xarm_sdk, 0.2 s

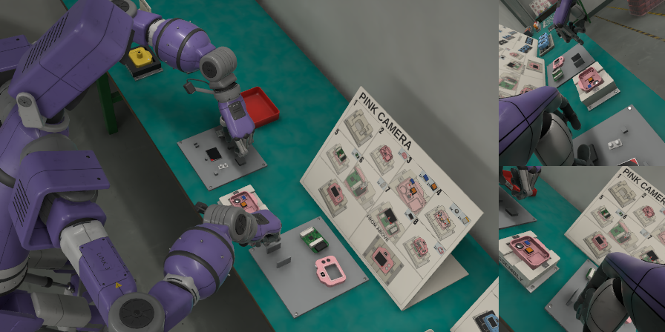R 439 -311 76, 0 1 -100, 97 24 0, 0, tips 21 44 80, 17 48 125, 6 44 75, -10 40 66. L 520 -24 70, 0 8 -100, -9 99 8, 14, tips 17 -27 107, 17 -67 108, 7 -43 74, -10 -40 66. Base. Camera -6 -1117 1437, 30 57 -76, 89 -46 0
right.set_servo_cartesian([439.0, -310.7, 75.8, 179.7, -0.4, 104.1])
right.set_gripper_position(0)
right.move_thumb(21.2, 43.9, 80.3)
right.move_index(17.2, 47.9, 124.6)
right.move_middle(5.9, 44.0, 74.7)
right.move_ring(-9.9, 40.2, 66.4)
left.set_servo_cartesian([519.9, -23.6, 70.4, 175.5, 0.2, -174.9])
left.set_gripper_position(120)
left.move_thumb(17.0, -26.7, 106.5)
left.move_index(17.1, -67.2, 108.1)
left.move_middle(6.7, -43.2, 73.9)
left.move_ring(-10.0, -40.2, 65.8)
base.move(0.0, 0.0, 0.0)

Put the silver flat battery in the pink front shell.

right.set_servo_cartesian([439.0, -310.6, 76.2, 179.7, -0.3, 104.1])
right.move_thumb(21.3, 44.0, 80.5)
right.move_index(16.6, 47.9, 124.6)
right.move_middle(5.8, 43.4, 75.1)
right.move_ring(-10.2, 40.2, 66.7)
left.set_servo_cartesian([536.0, 26.2, 67.5, 177.1, 0.1, -179.5])
left.set_gripper_position(122)
left.move_thumb(16.9, -26.1, 107.0)
left.move_index(17.0, -67.3, 108.1)
left.move_middle(6.7, -43.2, 74.1)
left.move_ring(-9.9, -40.3, 65.0)
base.move(-0.2, 0.2, 0.0)
